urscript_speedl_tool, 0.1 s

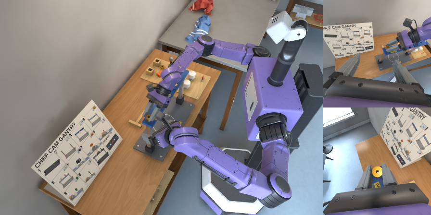R -48 996 754, -47 72 -51, -74 0 68, 29. L -12 862 587, -46 64 61, 80 0 60, 94. Camera 1269, 1 78 63, 100 -1 0

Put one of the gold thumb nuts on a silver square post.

speedl(in_tool([-0.014, 0.004, 0.022, 0.00, 0.00, 0.00]), a=5) # right
rq_move(255) # right
speedl(in_tool([0.000, 0.000, 0.000, 0.00, 0.00, 0.00]), a=5) # left
rq_move(0) # left
